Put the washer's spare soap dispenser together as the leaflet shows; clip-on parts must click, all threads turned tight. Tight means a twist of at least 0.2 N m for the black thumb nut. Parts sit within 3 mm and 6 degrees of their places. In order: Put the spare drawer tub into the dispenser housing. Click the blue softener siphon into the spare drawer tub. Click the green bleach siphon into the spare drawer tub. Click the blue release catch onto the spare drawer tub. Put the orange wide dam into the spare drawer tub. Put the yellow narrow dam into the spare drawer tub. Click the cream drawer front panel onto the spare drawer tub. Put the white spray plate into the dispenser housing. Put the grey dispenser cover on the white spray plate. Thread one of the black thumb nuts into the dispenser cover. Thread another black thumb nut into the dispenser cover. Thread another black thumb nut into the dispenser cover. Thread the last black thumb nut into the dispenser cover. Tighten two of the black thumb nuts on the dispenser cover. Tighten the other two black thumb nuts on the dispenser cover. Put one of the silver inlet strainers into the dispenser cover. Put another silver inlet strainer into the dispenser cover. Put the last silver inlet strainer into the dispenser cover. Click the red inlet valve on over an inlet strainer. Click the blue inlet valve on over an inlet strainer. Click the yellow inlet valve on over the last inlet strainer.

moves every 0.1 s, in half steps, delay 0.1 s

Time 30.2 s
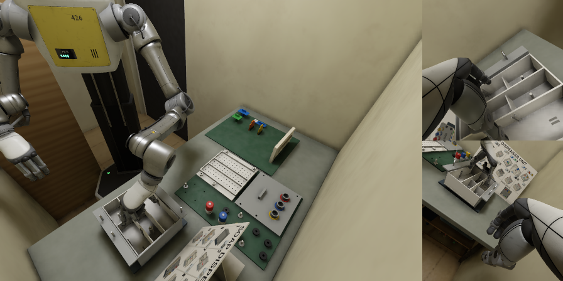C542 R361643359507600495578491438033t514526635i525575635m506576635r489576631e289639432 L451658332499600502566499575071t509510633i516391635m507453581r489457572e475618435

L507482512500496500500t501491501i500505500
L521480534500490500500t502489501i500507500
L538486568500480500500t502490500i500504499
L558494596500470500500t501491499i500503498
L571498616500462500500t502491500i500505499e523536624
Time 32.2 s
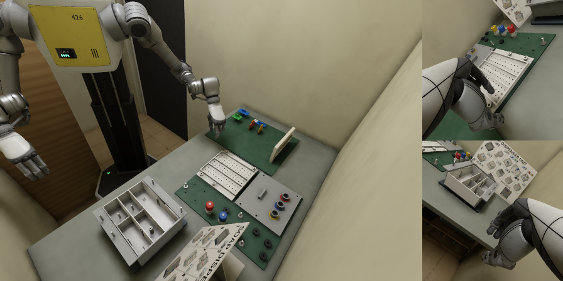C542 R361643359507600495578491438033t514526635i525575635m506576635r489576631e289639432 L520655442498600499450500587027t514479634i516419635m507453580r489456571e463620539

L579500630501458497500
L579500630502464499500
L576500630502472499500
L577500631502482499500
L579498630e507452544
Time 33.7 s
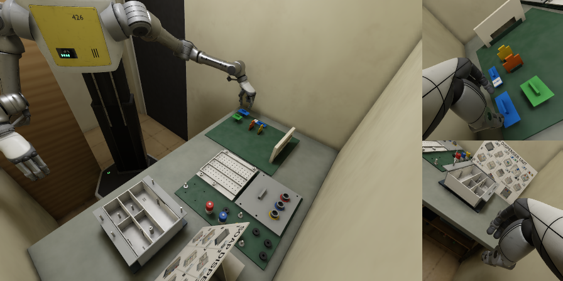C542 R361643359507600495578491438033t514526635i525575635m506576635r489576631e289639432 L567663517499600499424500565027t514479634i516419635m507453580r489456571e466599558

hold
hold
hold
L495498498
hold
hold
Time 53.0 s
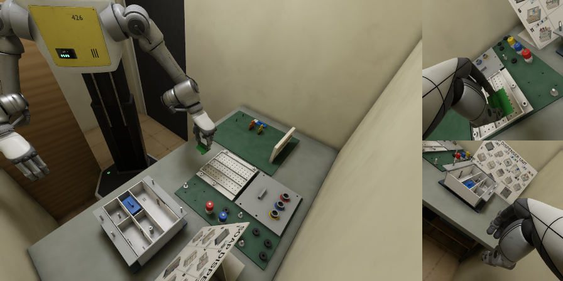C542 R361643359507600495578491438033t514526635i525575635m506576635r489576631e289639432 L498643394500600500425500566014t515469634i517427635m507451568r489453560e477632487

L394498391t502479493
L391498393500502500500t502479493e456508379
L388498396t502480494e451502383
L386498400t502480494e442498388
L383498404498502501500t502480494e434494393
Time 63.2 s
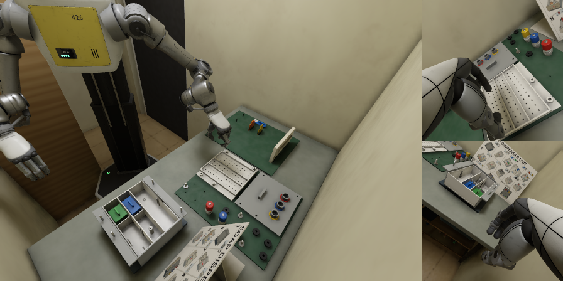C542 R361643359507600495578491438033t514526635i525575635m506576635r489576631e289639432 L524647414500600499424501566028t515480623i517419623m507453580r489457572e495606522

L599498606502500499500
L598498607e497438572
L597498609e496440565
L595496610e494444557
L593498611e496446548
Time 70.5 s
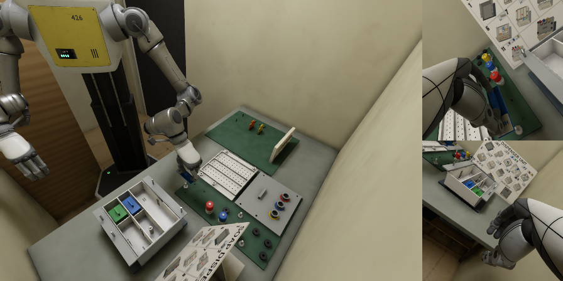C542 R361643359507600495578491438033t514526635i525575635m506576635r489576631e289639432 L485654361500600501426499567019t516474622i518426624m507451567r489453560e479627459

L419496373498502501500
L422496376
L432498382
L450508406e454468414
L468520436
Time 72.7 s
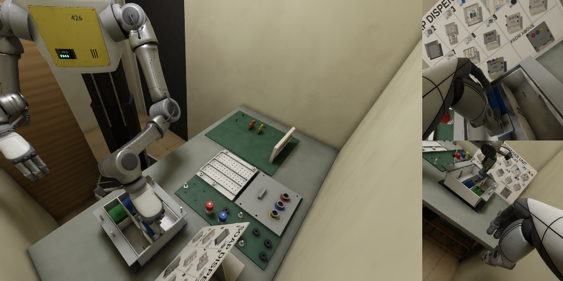C542 R361643359507600495578491438033t514526635i525575635m506576635r489576631e289639432 L463661321500600500425500566019t516474622i518426624m507451567r489453560e460620426

L499516503
L499516503
L499520503
L499522503
L499520503
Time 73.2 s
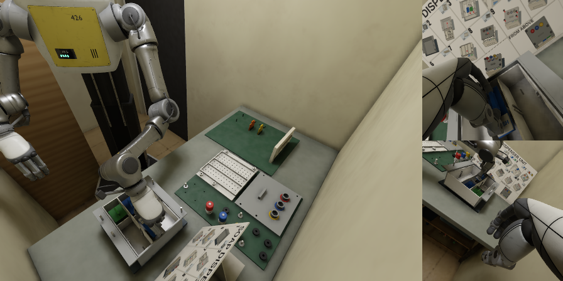C542 R361643359507600495578491438033t514526635i525575635m506576635r489576631e289639432 L463665321500600499425501566019t516474622i517426624m507451567r489453560e459621426

L501524502
L502524504t501486497i503515494
L502522504t501485498
L500514504t501485498
L500504504t501485498i502514495
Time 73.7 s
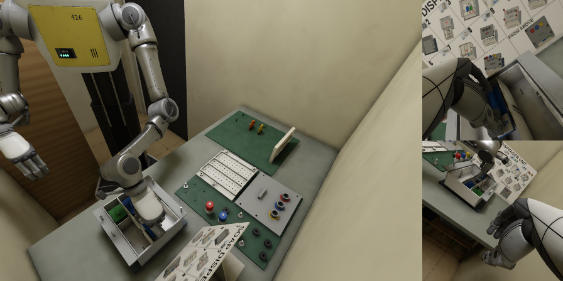C542 R361643359507600495578491438033t514526635i525575635m506576635r489576631e289639432 L463665321499600499425500566020t516475621i518427623m507451567r489453560e459621426

L499498503t501485498
L500492504t501485497
L500492504t501485497
L499492503t501485497
Lt501485497
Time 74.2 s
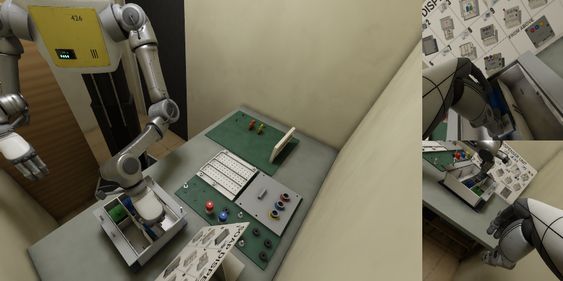C542 R361643359507600495578491438033t514526635i525575635m506576635r489576631e289639432 L463665322500600500425500566020t516475622i517427623m507451567r489453560e459621426

Lt501485497
Lt501485496
Lt501489497i502511496
L499500503t500496499i500504499
L499502503t500501500i500499500
hold
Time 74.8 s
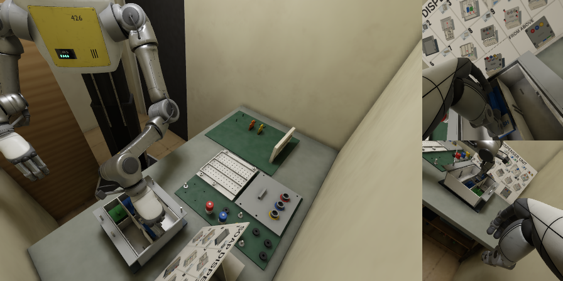C542 R361643359507600495578491438033t514526635i525575635m506576635r489576631e289639432 L463665322500600500425500566021t515476622i517425624m507451567r489453560e459621426

L499498503t500501500
L499486503t500501500i500500499
L501470502t500503500i500498499
L501462502t499505500i499494499m500501504r500502503e511488492
L499466503t499503500i499494500m500501506r500503507
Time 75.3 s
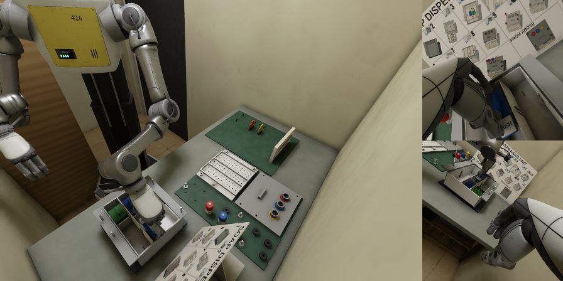C542 R361643359507600495578491438033t514526635i525575635m506576635r489576631e289639432 L463660322500600500425500566026t515479622i517421623m507452569r489454561e460620426

L499478503m500500506r500503507
Li500500501m500500507r500501506
Lm500500506r500500504
Lm500501505r500500503
hold
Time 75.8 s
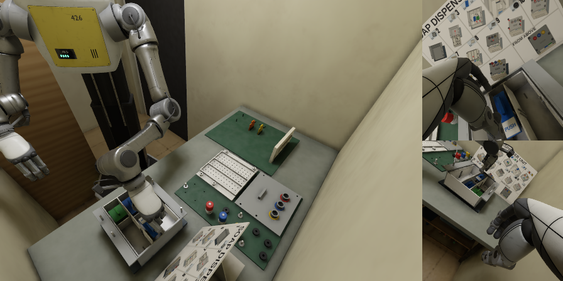C542 R361643359507600495578491438033t514526635i525575635m506576635r489576631e289639432 L463658322500600500425500566028t515480622i517419624m507453579r489456570e461620426

L499496503t499502503i500496504m499500505
Lt498510509i502486510m498495524
Lt496521511i505477511m498477544
Lt496523507i505476505m501443546
Lt497518502i506487501m501442528
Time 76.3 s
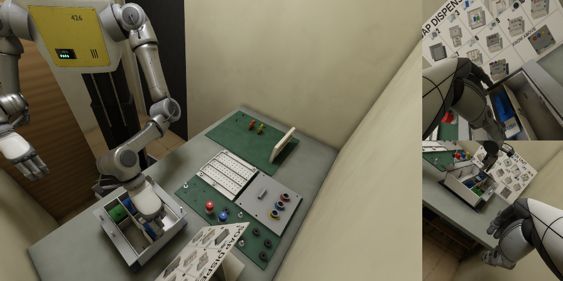C542 R361643359507600495578491438033t514526635i525575635m506576635r489576631e289639432 L463658322500600500425500566075t510501634i521393635m506427628r489456571e461620426

Li505495499m501465506
Li503499500m501485499
Lt500501500
Lt500501500
L501496502t501497501i500503501m500504501
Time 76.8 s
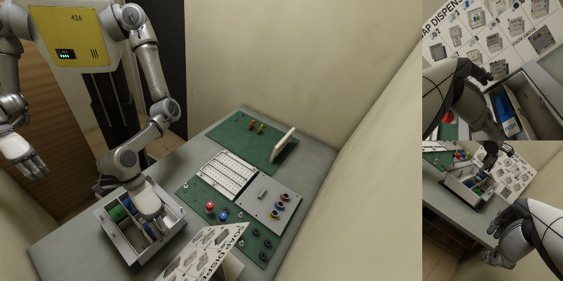C542 R361643359507600495578491438033t514526635i525575635m506576635r489576631e289639432 L463658322500600500425500566104t509510633i526387635m507387635r489456571e461620426

L505486509t501493501i500506501m500508501
L513470520t502490500i500509500m500510500
L531450549t502490500i500510500m500510500
L550440577t501491500i500509500m500510500
L570454601t501491500i500510500m500511500
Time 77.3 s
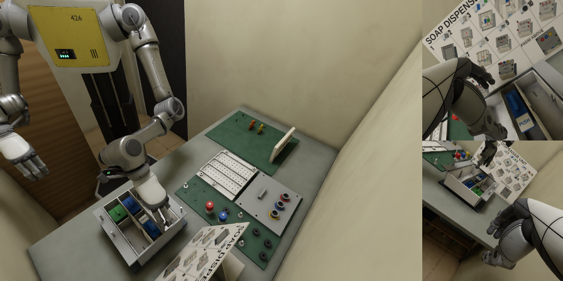C542 R361643359507600495578491438033t514526635i525575635m506576635r489576631e289639432 L469648331500600499425501566079t511496634i525401636m507402636r489456571e468621433

L580478616t502490500i500510500m500511500e567514596
L584494623t502490500i500509500m500511500
L584500623t502490500i500509500m500510500
L584500623t502490500i500510500m500510500
L582500624t502491500i500511500m500510500
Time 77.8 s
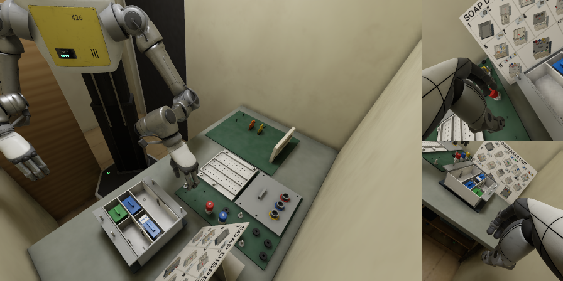C542 R361643359507600495578491438033t514526635i525575635m506576635r489576631e289639432 L491646362500600499425501566046t513480634i525417636m507419636r489456571e483625463

L582500624t501491500i500511500m500511500e546486625
L582500624t501491500m500506499e541476628
L581498622t501496500i500506499m500505499
L581498622t501497500i500504499m500502500
L581500622t500500499m500500501
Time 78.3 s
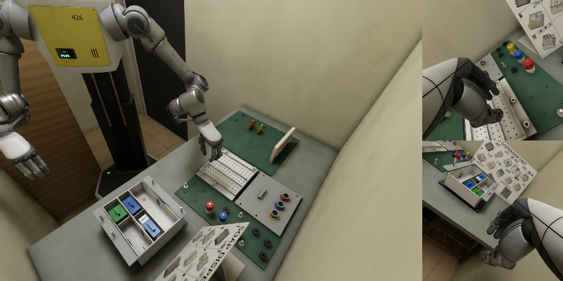C542 R361643359507600495578491438033t514526635i525575635m506576635r489576631e289639432 L513646394500600499425500566024t515470634i525430635m507431635r489456571e492619498

L581498622t500493498i500504499m500503499r500500499
L581498622t500498500i500501500m500501500r500500501
L580498620t500498500m500502499r499500500
L580498620t500491498i499504499m500505498r500500498
L583498621t500501501i500499501m500499501r501500500
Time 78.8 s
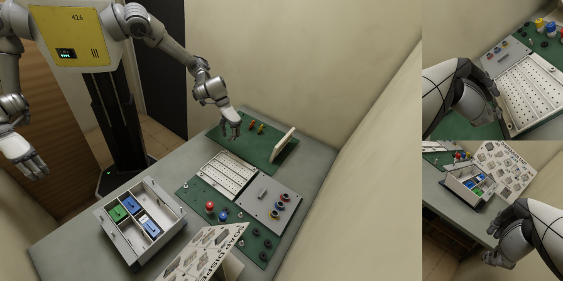C542 R361643359507600495578491438033t514526635i525575635m506576635r489576631e289639432 L536646426499600499425500566015t516464633i525433635m507434634r489456570e491607528

L581498622t500497500i500501500m500501500r501500500
L581498622t499505502i501497501m500497502r500500501
L581498622m500498500
L581500622
L581514622t500501500
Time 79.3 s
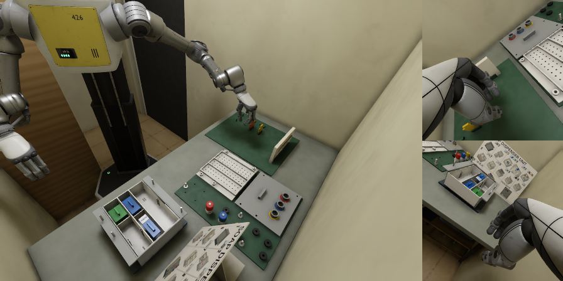C542 R361643359507600495578491438033t514526635i525575635m506576635r489576631e289639432 L558646459499600499425500566019t516467635i526431636m507431635r489456571e487592547

L579532619
L571554607
L560566591
L536554560
L516532530
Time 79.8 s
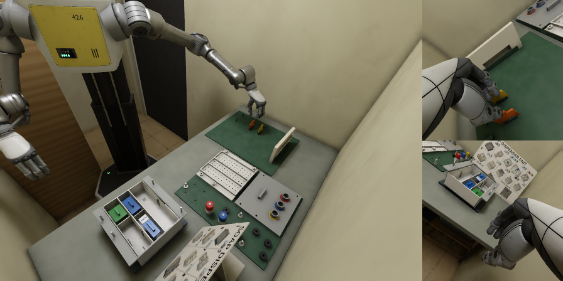C542 R361643359507600495578491438033t514526635i525575635m506576635r489576631e289639432 L576659484499600499425500566020t516467634i526431636m507431635r489456571e488587550

L504514512
L497502504
hold
hold
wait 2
L497498499
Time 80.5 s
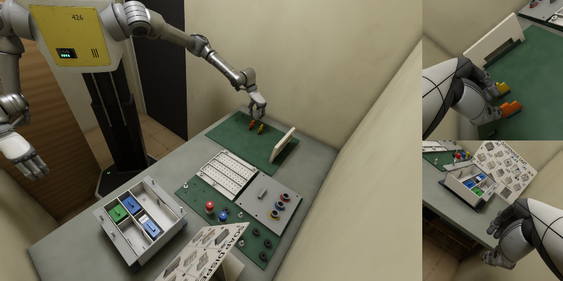C542 R361643359507600495578491438033t514526635i525575635m506576635r489576631e289639432 L576661485500600500425500566020t516467634i526431636m507431635r489456571e488588550

L495498498
hold
hold
hold
L499504503
L499512503
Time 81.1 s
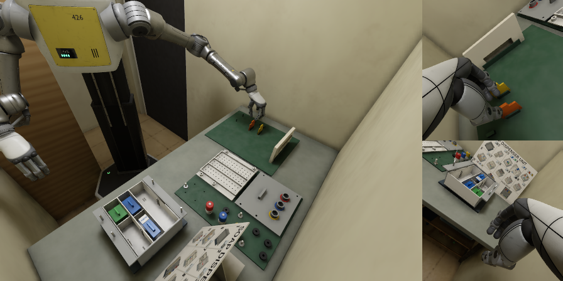C542 R361643359507600495578491438033t514526635i525575635m506576635r489576631e289639432 L576662485500600500425500566020t516467634i526431636m507431635r489456571e487588550

L498526501
L496538502
L496534502
L498520501
hold
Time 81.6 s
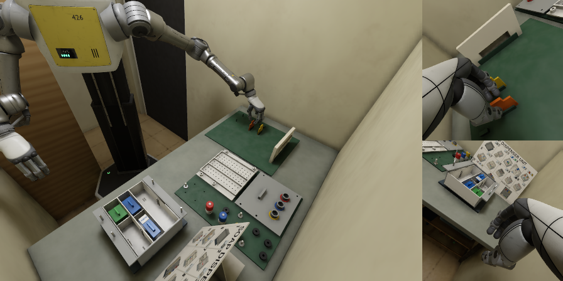C542 R361643359507600495578491438033t514526635i525575635m506576635r489576631e289639432 L576670485500600500425500566020t516467634i526431636m507431635r489456571e487592547

L496500502
hold
hold
Lt500498500i500502500m500501501
Lt501495500i500506500m500504501
Lt501495500m500505500
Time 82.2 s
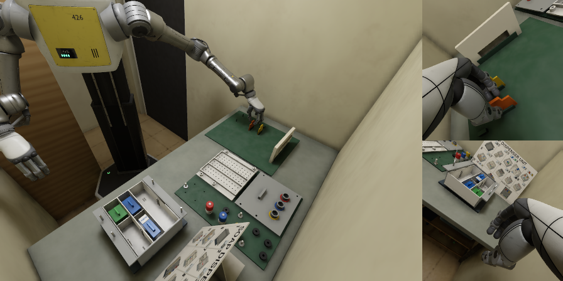C542 R361643359507600495578491438033t514526635i525575635m506576635r489576631e288639432 L576670485500600500425500566016t516465634i526434636m507433636r489456571e487593547

Lt501495500i500506500m500506500
Lt501495500i500506500m500506500
Lt501496500i500506500m500506500
Lt501495500i500506500m500506500
L499496503t500495499i499503499m500502499
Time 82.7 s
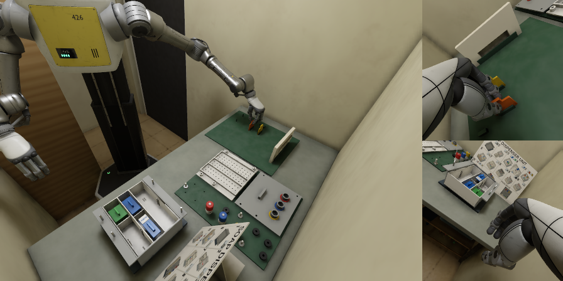C542 R361643359507600495578491438033t514526635i525575635m506576635r489576631e289639432 L576670485500600500425500566003t517460635i527441637m507441636r489456571e487593547

L499488503t501486495i498506497m499505497r500500498
L496472502t502478491i497509495m499508494r500500497
L496438500t502478491i497511495m499510495r500500497
L495408498t502479491i497513495m499511495r500500497
L484394486t502479492r500500497
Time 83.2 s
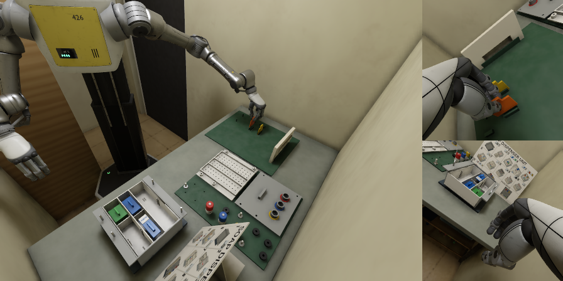C542 R361643359507600495578491438033t514526635i525575635m506576635r489576631e288639432 L576658485500600500425500566001t517458634i526441636m506441635r489456567e487586551

L470400469t502479492r500500497
L446430441t502479492r500499497
L423462416t502478491m500510495r500499497
L409484397t502478491r500499497
L400494390t502478491
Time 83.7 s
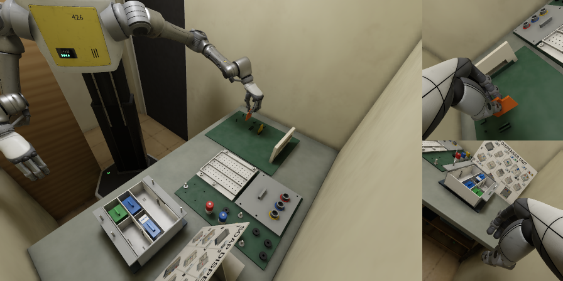C542 R361643359507600495578491438033t514526635i525575635m506576635r489576631e289639432 L560643468500600500425500566000t517458634i526442636m507442636r489455562e486586553

L399498388497502499500t502478491r500499498
L399498391496506497500t502478491
L400498393494510494500t502478491r499499499
L399498391492512493500t502478491
L399498391490514494500t502478491r500499500
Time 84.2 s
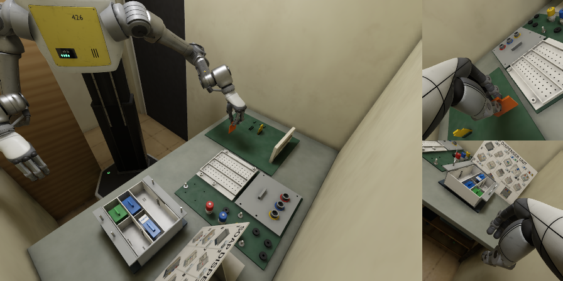C542 R361643359507600495578491438033t514526635i525575635m506576635r489576631e289639432 L534643438505600496428506570000t517458634i526442636m507442636r489454560e485603541

L398500394489516492500t502478491
L398500394489516492500t502478491e495560430
L400498393489516492500t502478491
L401498394489516492500t502478491
L401498394489514492500t502478491
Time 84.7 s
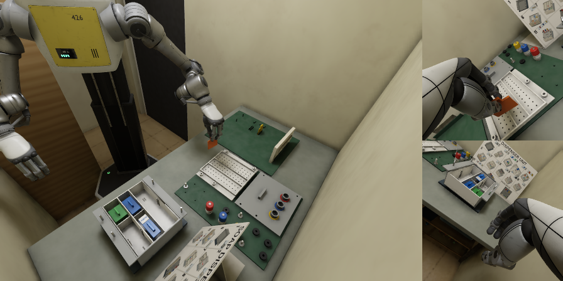C542 R361643359507600495578491438033t514526635i525575635m506576635r489576631e289639432 L508643408512598486440518578000t517458634i526442636m507442636r489453560e482619521

L398498394487514493500t502479491
L398500394487516493500t502479491
L400500393487516493500t502479491e471544402
L401498394488516495500t502478492e468536402
L401498394488516495500t502478492e462532403
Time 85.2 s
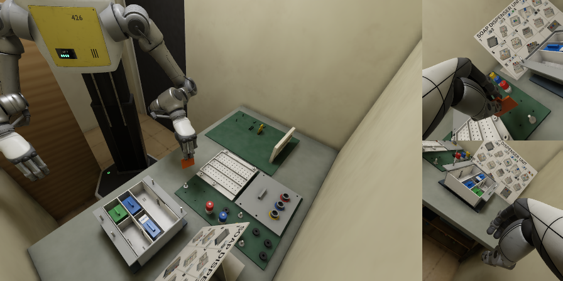C542 R361643359507600495578491438033t514526635i525575635m506576635r489576631e289639432 L482643379516595474452530582000t517458634i526442636m507442636r489453560e474633495

L401498394488516495500t502478492e455528404
L404500397486514496500t502478491e456522408
L411502405486514496500t502478491e457516419
L429512427489512497500t501478491e464510440
L451522451492508498500t501479491e472506465
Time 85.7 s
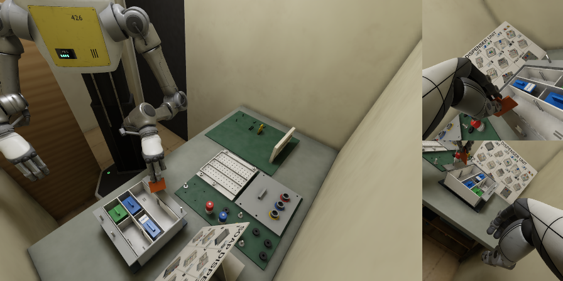C542 R361643359507600495578491438033t514526635i525575635m506576635r489576631e289639432 L458644352517592463464540584000t517458634i526442636m507442636r489453560e462638472

L476528476t501479491
L493526495t501479491
L501516502t501478492
Lt501478492
Lt501478491
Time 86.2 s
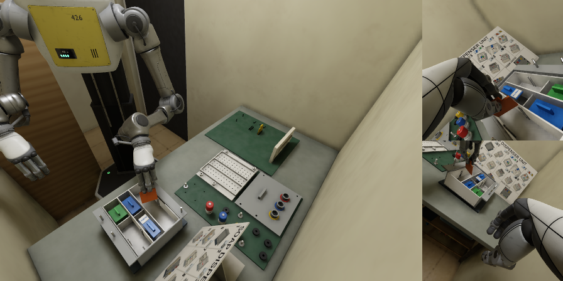C542 R361643359507600495578491438033t514526635i525575635m506576635r489576631e289639432 L455649349516591461466542584000t517458634i526442636m507442636r489453560e460639471

Lt501478491
Lt501478491
Lt501479491
L502498504t501479491
Lt501479491
L502498504t501478492
Lt501478492
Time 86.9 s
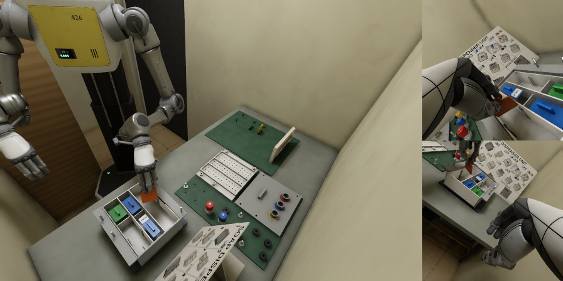C542 R361643359507600495578491438033t514526635i525575635m506576635r489576631e289639432 L455649349516591461465542584000t517458634i526442636m507442636r489453560e460639472

Lt501478492
Lt501478491
L499500503497500499500t501478491
L496504502495500498500t501478491
L496508502495500498500t501479491
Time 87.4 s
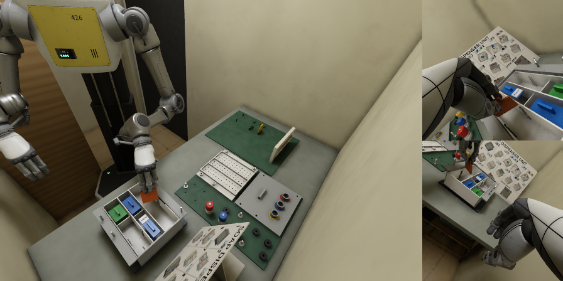C542 R361643359507600495578491438033t514526635i525575635m506576635r489576631e289639432 L455650349517590460466544583000t517458634i526442636m507442636r489453560e459639473

L499514503497498499500t501479491
L498514501498488501500t501479491
L495508498500474500500t501478492
L489504497499466498500t501478492e442512468
L487500498499462498500t501478491e458504459
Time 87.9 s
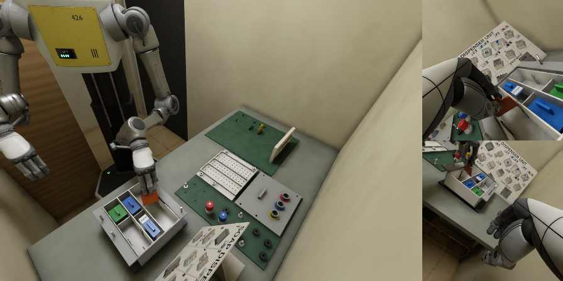C542 R361643359507600495578491438033t514526635i525575635m506576635r489576631e289639432 L455653349523589462453545576000t517458634i526442636m507442636r489453560e450642470

L489500497500462500500t501478491e472498452
L493498495500462500500t501478491e478494446
L494500497500470500500t501479491e489492454
L496502500t501479491e506492472
L497504504502496499500t501479491e516494487
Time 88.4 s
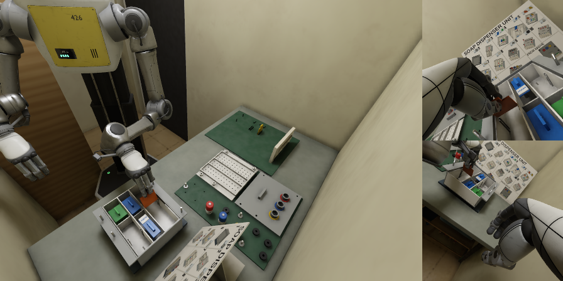C542 R361643359507600495578491438033t514526635i525575635m506576635r489576631e289639432 L453653348533589469434545561000t517458634i526442636m507442636r489453560e446641461

L498504505t501478492e519494492
L496502505t501478492e513496495
L496500505501500502500t501478492e504498495
L501498502506500508500t501478491
L509496495516500517500t501478491
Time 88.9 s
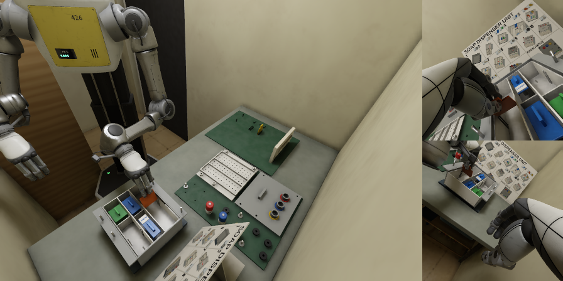C542 R361643359507600495578491438033t514526635i525575635m506576635r489576631e289639432 L453654349531591471433542561001t517458634i526442636m507442636r489453560e449640460

L514494488522500524500t501478491
L517494484526500527500t501478491e508484451
L518496483526500527500t501478491e527476445
L521496484526500527500t501478491e530472446
L517498489521500523500t501478491e516478458
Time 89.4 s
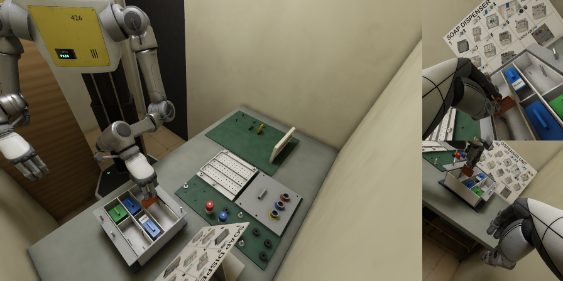C542 R361643359507600495578491438033t514526635i525575635m506576635r489576631e289639432 L457654345506600494427508568000t517458634i526442636m507442636r489453560e452636448

L509500495511500512500t501478491
L502502499505500504500t501479491
Lt501479491
Lt501478491
Lt501478491
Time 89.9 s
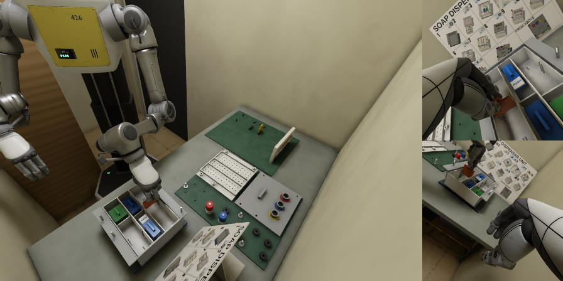C542 R361643359507600495578491438033t514526635i525575635m506576635r489576631e289639432 L457655344502600498427503568001t517458634i526442636m507442636r489453560e452634445

Lt501478491
L501502502t501478491
L501510502t501478491
L499518503t501478491
L499524503t501478491
